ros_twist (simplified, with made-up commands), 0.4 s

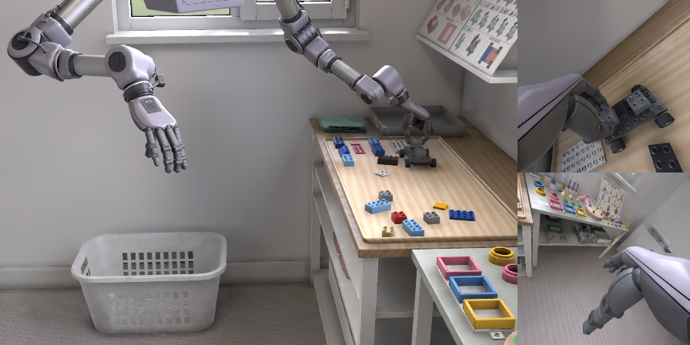R 397 -406 254, 0 0 -100, 100 0 0, 96, tips 15 -12 123, 26 105 124, 5 106 125, -16 106 122, -40 102 103. L 347 599 71, 0 0 -100, -67 -74 0, 25, tips 15 -25 124, 22 -66 125, 5 -66 125, -12 -43 56, -28 -40 50. Base. Camera 1596 -1207 732, -70 63 -34, 67 74 -1

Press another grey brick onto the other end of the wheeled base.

right_twist: {linear: {x: 0.000, y: 0.000, z: 0.000}, angular: {x: 0.00, y: 0.00, z: 0.00}}
right_gripper: {position: 0.096}
right_thumb: {thumb_x: 0.000, thumb_y: 0.000, thumb_z: 0.000}
right_index: {index_x: 0.000, index_y: 0.000, index_z: 0.000}
right_middle: {middle_x: 0.000, middle_y: 0.000, middle_z: 0.000}
right_ring: {ring_x: 0.000, ring_y: 0.000, ring_z: 0.000}
right_little: {little_x: 0.000, little_y: 0.000, little_z: 0.000}
left_twist: {linear: {x: 0.001, y: 0.000, z: -0.019}, angular: {x: -0.01, y: -0.04, z: -0.04}}
left_gripper: {position: 0.010}
left_thumb: {thumb_x: 0.000, thumb_y: 0.000, thumb_z: 0.000}
left_index: {index_x: 0.000, index_y: 0.000, index_z: 0.000}
left_middle: {middle_x: 0.000, middle_y: 0.000, middle_z: 0.000}
left_ring: {ring_x: 0.000, ring_y: 0.000, ring_z: 0.000}
left_little: {little_x: 0.000, little_y: 0.000, little_z: 0.000}
cmd_vel: {linear: {x: 0.000, y: 0.000}, angular: {z: 0.000}}
